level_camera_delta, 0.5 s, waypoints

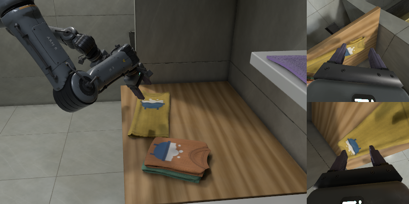R -37 532 1172, 36 84 41, -36 53 -77, 67. L -191 533 1352, 50 79 35, 31 -54 78, 68. Base. Camera 1484, 0 45 89, 100 0 0

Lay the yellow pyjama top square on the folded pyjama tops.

R584457559452461527500 L602456415446472512500 B500500500
